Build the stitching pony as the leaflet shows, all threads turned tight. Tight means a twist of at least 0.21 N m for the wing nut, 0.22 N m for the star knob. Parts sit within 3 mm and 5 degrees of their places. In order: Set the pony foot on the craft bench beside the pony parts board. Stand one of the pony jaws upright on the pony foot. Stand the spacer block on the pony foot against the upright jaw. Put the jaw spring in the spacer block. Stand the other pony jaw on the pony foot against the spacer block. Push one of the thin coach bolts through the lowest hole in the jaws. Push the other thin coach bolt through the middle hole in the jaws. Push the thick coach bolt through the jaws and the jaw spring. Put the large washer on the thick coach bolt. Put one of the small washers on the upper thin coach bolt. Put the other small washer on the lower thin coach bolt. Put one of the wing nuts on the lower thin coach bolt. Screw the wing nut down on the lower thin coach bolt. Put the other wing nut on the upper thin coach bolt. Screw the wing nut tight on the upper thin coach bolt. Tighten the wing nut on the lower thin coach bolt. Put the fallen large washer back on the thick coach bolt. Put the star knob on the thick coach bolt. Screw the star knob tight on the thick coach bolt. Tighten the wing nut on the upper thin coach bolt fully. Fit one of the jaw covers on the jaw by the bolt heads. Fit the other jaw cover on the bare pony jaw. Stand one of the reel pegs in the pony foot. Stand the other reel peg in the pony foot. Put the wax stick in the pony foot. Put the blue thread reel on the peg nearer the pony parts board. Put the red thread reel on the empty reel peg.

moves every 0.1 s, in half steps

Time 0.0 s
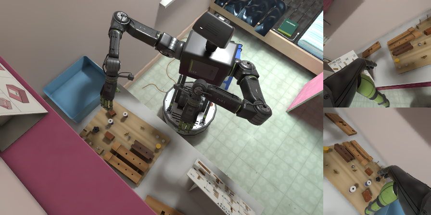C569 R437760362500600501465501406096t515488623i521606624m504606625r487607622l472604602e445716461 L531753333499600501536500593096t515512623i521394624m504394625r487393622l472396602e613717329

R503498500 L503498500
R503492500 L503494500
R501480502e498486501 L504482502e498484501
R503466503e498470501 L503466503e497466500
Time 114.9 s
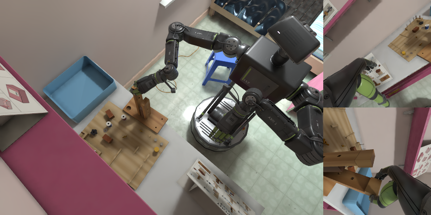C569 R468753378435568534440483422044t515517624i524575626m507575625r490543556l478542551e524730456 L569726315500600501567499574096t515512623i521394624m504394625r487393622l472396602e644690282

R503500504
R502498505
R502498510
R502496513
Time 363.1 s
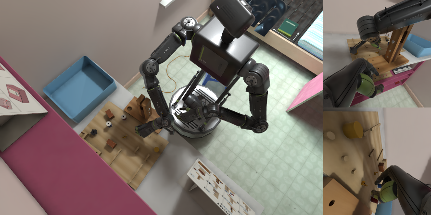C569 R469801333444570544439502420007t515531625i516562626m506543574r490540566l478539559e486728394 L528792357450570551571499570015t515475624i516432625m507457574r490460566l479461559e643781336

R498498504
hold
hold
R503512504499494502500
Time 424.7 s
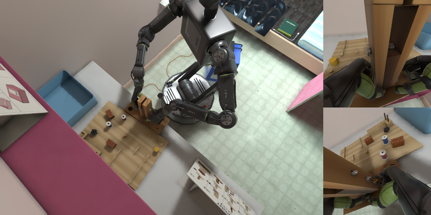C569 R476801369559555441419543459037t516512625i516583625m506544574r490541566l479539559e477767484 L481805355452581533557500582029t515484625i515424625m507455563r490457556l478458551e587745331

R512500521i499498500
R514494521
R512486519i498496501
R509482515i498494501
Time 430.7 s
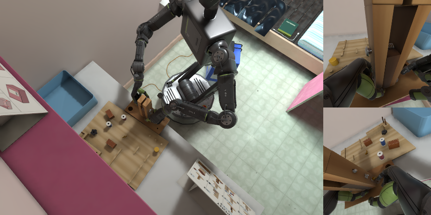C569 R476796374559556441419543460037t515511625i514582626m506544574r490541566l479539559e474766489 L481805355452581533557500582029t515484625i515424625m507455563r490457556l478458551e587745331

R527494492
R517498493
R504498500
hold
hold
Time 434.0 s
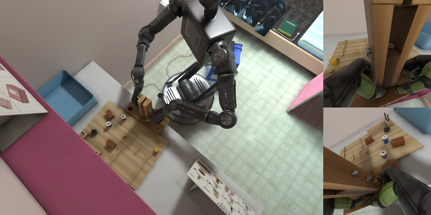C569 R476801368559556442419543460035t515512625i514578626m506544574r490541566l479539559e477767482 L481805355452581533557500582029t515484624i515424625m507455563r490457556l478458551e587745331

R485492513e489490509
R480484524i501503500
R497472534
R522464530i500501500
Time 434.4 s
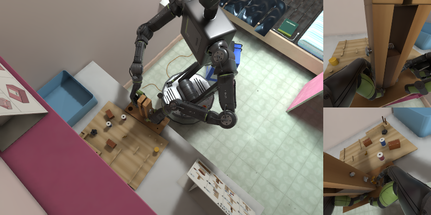C569 R474797373559556441419543460036t515512625i515581626m506544574r490541566l479539559e475766487 L481805355452581533557500582029t515484624i515424625m507455563r490457556l478458551e587745331

R531474511
R529490494
R519498492
hold
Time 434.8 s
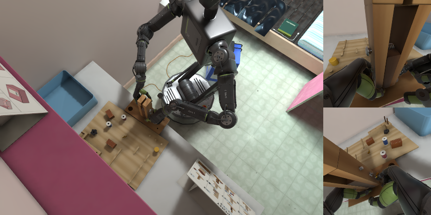C569 R479795372559556441419543460036t515512625i515581626m506544574r490541566l479539559e475766487 L481805355452581533557500582029t515484624i515424625m507455563r490457556l478458551e587745331

hold
hold
hold
R496494496
R491492489
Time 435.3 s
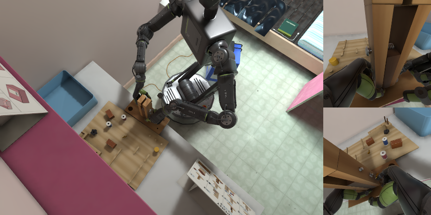C569 R478794371559556442419543460036t515512625i515581626m506544574r490541566l479539559e475766486 L481805355452581533557500582029t515484624i515424625m507455563r490457556l478458551e587745331

R489492487
R489496487
R491502487
R493506489
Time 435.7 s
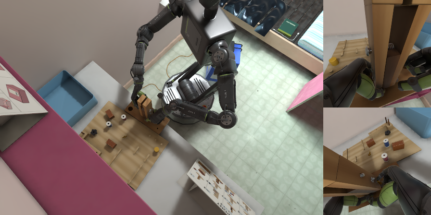C569 R476795368559556442419543459036t515512625i515581626m506544574r490541566l479539559e475765483 L481805355452581533557500582029t515484624i515424625m507455563r490457556l478458551e587745331

R496504496
hold
hold
R498502500
R496508498
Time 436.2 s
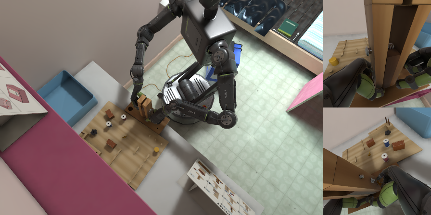C569 R475796367559556441419543460036t515512625i515581626m506544574r490541566l479539559e476765482 L481805355452581533557500582029t515484624i515424625m507455563r490457556l478458551e587745331

R498512496
R500512498
R502512502
R503512506
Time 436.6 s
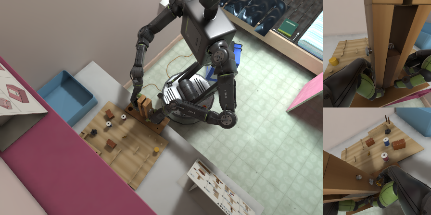C569 R475798366559556441419543459036t515512625i515581626m506544574r490541566l479539559e477766481 L481805355452581533557500582029t515484624i515424625m507455563r490457556l478458551e587745331

R503512508
R505512510i500501500
R505508508
Ri499501500
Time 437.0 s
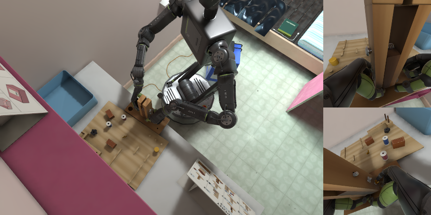C569 R475800368559556441419542459037t515512625i516582626m506544574r490541566l479539559e477767482 L481805355452581533557500582029t515484624i515424625m507455563r490457556l478458551e587745331

hold
hold
R500500504
R487494511
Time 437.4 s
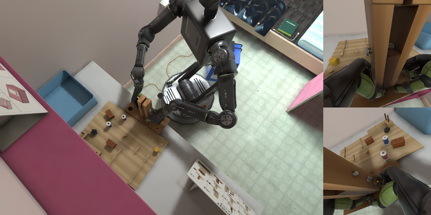C569 R475801368559556441419543459037t515512625i515582626m506544574r490541566l479539559e477767482 L481805355452581533557500582029t515484624i515424625m507455563r490457556l478458551e587745331

R476488520e485488515
R495474534
R523466538
R535474519
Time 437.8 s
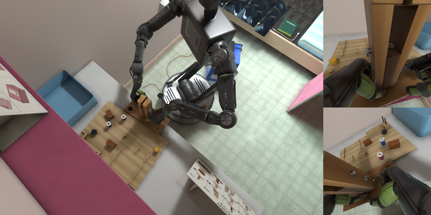C569 R475797374559556441419543460037t515512625i515582626m506544574r490541566l479539559e474766488 L481805355452581533557500582029t514484624i515424625m507455563r490457556l478458551e587745331

R530490497
R521496490
hold
hold
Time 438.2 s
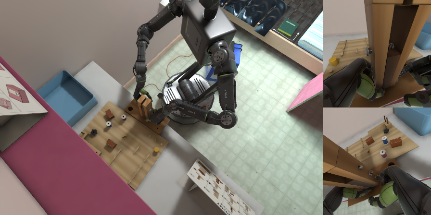C569 R479795372559556442419543460037t515512625i515582626m506544574r490541566l479539559e475767487 L481805355452581533557500582029t515484624i515424625m507455563r490457556l478458551e587745331

hold
hold
R496494498
R493490491
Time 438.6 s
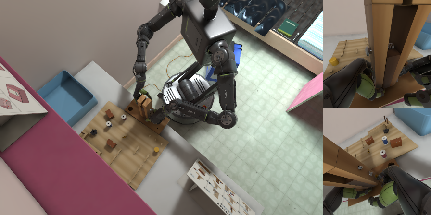C569 R479795372559556442419543460037t515512625i515582626m506544574r490541566l479539559e475766487 L481805355452581533557500582029t515484624i515424625m507455563r490457556l478458551e587745331

R491490487
R493492487i501501500
R495494494
Ri501502500
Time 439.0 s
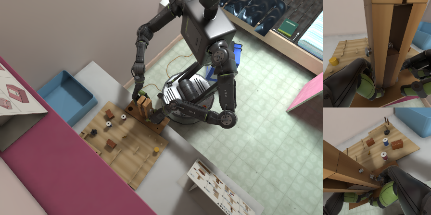C569 R477794370559556442419543460036t515512625i514580625m506544574r490541566l479539559e475765484 L481805355452581533557500582029t515484624i515424625m507455563r490457556l478458551e587745331

Ri501503500
hold
R500498500i501504500
R497498494i502504500
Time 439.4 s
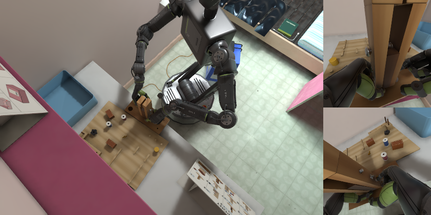C569 R477794370559556442419543460036t515512625i515580625m506544574r490541566l479539559e475765484 L481805355452581533557500582029t515484624i515424625m507455563r490457556l478458551e587745331

R491500489i502504500
R491504487i501505500
R493510489
R495514494
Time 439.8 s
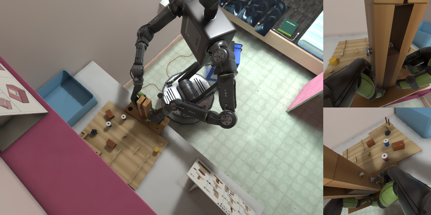C569 R475795367559556441419543460035t515512625i516579625m506544574r490541566l479539559e476765482 L481805355452581533557500583029t515484624i515424625m507455563r490457556l478458551e587745331

R498518498i500507501
R500514500
Ri499509500
hold
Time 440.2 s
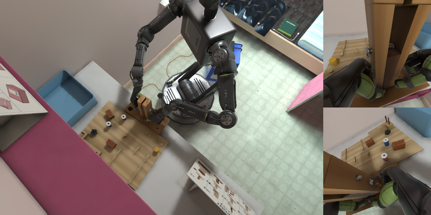C569 R474798367559556441419543460038t515512625i516585626m506544574r490541566l479539559e476765481 L481805355452581533557500582029t515484624i515424625m507455563r490457556l478458551e587745331

Ri498501500
R502500504
R502506504i498499500
R504512504 Lt501488498
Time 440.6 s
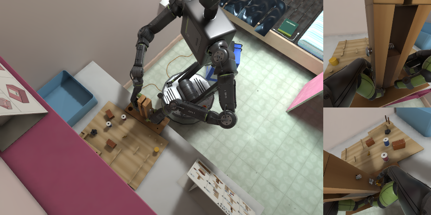C569 R474799367559556441419542459038t515511625i515584626m506544574r490541566l479539559e477766481 L481805355452581533557500582029t515484624i515424625m507455563r490457556l478458551e587745331

R505514506i499499499
R507512509i499499500
R505508508i499499500
Ri499498500
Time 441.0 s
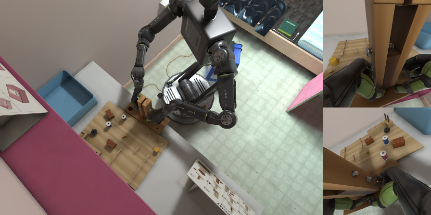C569 R475801368559556441419542459038t515511625i515584625m506544574r490541566l479539559e477767482 L481805355452581533557500582029t515484624i515424625m507455563r490457556l478458551e587745331

hold
hold
R500498504i500498500
R487492513
